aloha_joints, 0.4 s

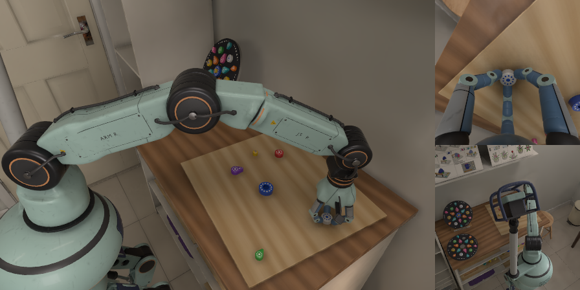R joints 33 58 53 5 62 -140, 544 -364 28, 0 0 -100, -26 97 0, 24, tips 0 -19 146, 18 11 146, -17 10 146. Torso joints 258. Base. Camera 66 -633 721, 37 66 -66, 85 -52 -5
[0.570, 1.005, 0.919, 0.095, 1.088, -2.441, 0.17, 0.000, -0.019, 0.146, 0.018, 0.011, 0.146, -0.017, 0.010, 0.146, 0.258, 0.000, 0.000, 0.000]

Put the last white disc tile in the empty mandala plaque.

[0.570, 1.000, 0.919, 0.095, 1.093, -2.440, 0.06, 0.000, -0.003, 0.138, -0.003, -0.001, 0.134, 0.004, -0.002, 0.134, 0.258, 0.000, 0.000, 0.000]
